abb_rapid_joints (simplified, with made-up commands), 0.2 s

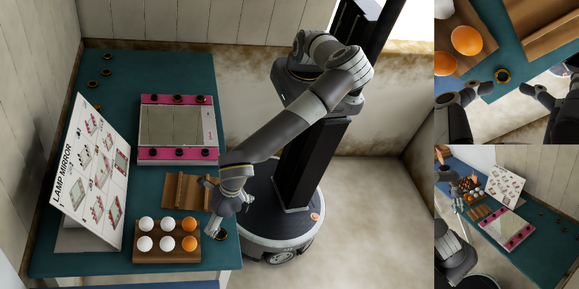R joints -80 61 -49 84 31 69 136, 470 481 901, 0 -1 -100, -72 -69 1, 47, tips 0 -36 157, 30 124 157, 0 34 160, -30 124 157. Torso joints 812. Base. Camera 731 1059 1923, -23 -64 -73, -97 22 11
MoveAbsJ [-80.4,61.4,-49.3,83.8,31.4,69.3,136.2], v10, fine, tool0;
g_MoveTo 47.4;
Set_thumb [0.0,-36.2,157.5];
Set_index [30.3,124.4,156.9];
Set_middle [0.0,34.5,160.2];
Set_ring [-30.3,124.5,157.1];
Set_torso [812.2];
Set_base [0.0,0.0,0.0];

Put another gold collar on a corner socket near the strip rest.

MoveAbsJ [-80.0,63.2,-48.8,82.1,32.7,68.7,137.8], v100, fine, tool0;
g_MoveTo 47.5;
Set_thumb [0.0,-36.6,157.6];
Set_index [30.3,124.9,157.6];
Set_middle [0.0,33.8,160.1];
Set_ring [-30.3,124.4,157.2];
Set_base [0.1,0.0,0.0];
